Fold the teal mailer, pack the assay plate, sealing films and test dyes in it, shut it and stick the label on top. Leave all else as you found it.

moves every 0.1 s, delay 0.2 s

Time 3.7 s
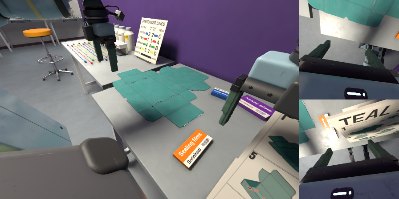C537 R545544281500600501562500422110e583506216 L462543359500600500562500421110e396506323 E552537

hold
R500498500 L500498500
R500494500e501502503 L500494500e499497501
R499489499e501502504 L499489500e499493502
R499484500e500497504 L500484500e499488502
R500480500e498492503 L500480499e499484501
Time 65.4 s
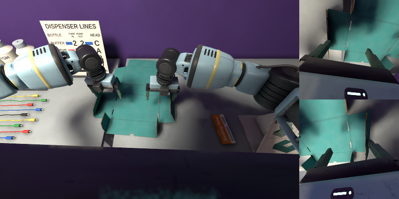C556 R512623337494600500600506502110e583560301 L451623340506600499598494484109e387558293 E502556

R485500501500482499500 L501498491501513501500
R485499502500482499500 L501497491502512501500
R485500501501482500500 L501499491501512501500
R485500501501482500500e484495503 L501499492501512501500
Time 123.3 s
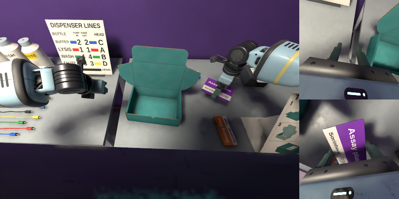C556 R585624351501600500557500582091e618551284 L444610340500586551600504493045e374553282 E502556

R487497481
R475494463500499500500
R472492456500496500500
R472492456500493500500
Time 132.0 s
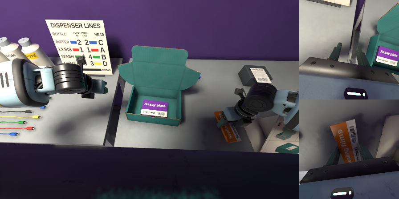C556 R584631309501600500599499517057e637553258 L444611341500586551600504493045e374553282 E502556

R468486508499482500500e486497526
R467487508500482500500e485496526
R467488508500482500500e483498526
R467488508500482500500e482499525
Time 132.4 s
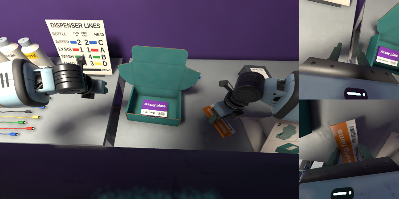C556 R572625312501600500592499540057e632553266 L444611340499586551600505494045e374553282 E502556

R467489508500482500500e480499525
R466490509500482501500e478498525
R465492509500482501500
R465494508500483500500
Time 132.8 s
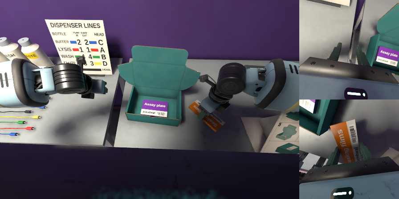C556 R557620316501600500577499564057e624552277 L444610340499586551600504494045e374553282 E502556

R465495508500483500500
R465497509500482500500
R465500509500482500500
R465501508500482500500e470499519
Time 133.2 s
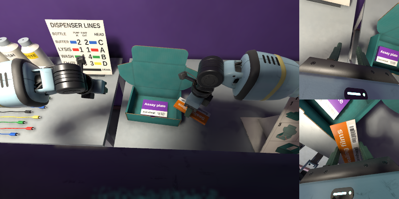C556 R542618319501600500557500582057e613552288 L444610340499586551600504494045e374553282 E502556

R465502508500482501500e469499517
R465503509500483501500
R465504508500483500500
R464503509501483500500
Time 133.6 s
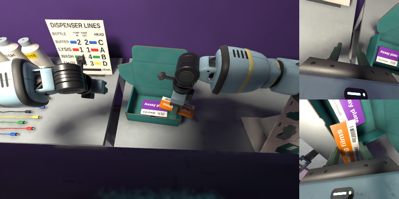C556 R524619324500600499530500595057e596552298 L444610340499586551600504494045e374553282 E502556

R460503510501489500500
R458503510500496500500
R473502506500499500500
R491500502
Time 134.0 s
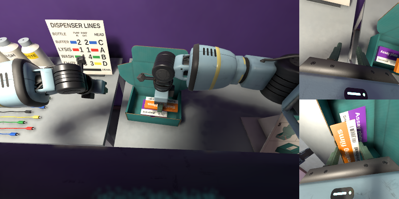C556 R509620328501600500513500599057e583554302 L444610340499586551600505494045e374553282 E502556

hold
R501500500
R500502502
R501511512e497502500
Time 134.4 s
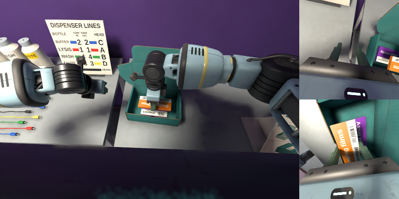C556 R505620329501600500513500599057e576555304 L444610340499586551600504493045e374553282 E502556

R503522520e493507500
R503530517e493514499
R501533509e493517497
R500528503e495515497
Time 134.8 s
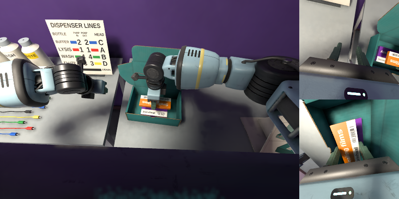C556 R506627334501600500513500599057e574556304 L444610340500586551600504493045e374553282 E502556

R500522501e496511497
R500518500
R500512501501500500514
R500508500
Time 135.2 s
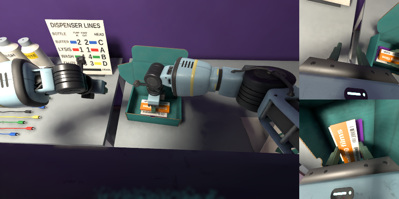C556 R506639336501600499513500599057e572563303 L444610340500586551600504494045e374553282 E502556

R500503499
hold
hold
hold
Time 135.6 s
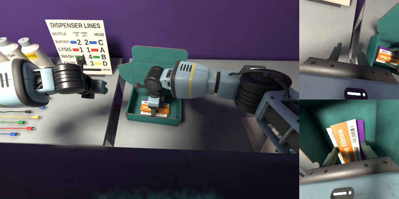C556 R506641336501600500513499599071e571565302 L444610340500586551600504493045e374553282 E502556

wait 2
R500478500
R502457500499501500500
R509449500
R517454497500501500500e523473501
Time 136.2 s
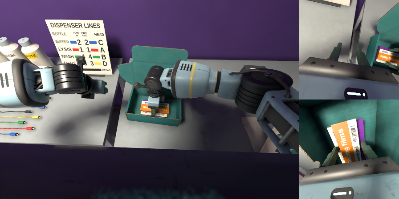C556 R506638335501600500513500599071e572563302 L444611340500586551600504493045e374553281 E502556

R529462497500502500500e532475497
R538471496499502500505
R545479494
R547483495500501500508
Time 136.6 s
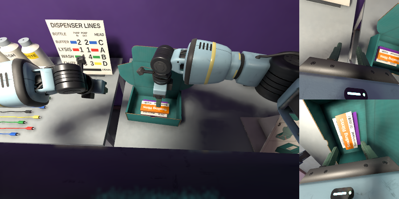C556 R513618335501600501515499599071e582552303 L444611341500586551600504493045e374553282 E502556

R549486495
R549487496500501500500e540490480
R549490501500502500500e536490479
R549495507
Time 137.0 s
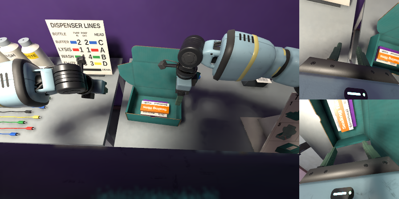C556 R534610333500600500517500599079e601548296 L444611340500586551600504493045e374553282 E502556

R547501514499501500500
R544508521499501500500
R541512527500502500500
R539515530
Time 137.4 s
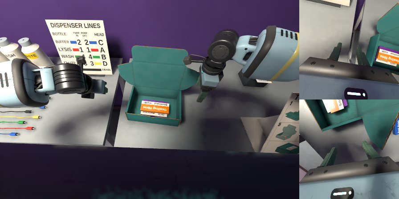C556 R555607335500600500519500598079e615545287 L444610340500586551600504493045e374553282 E502556

R538516530e499504500
R538515531501501500500e496503503
R538515531501502500500
R535516528
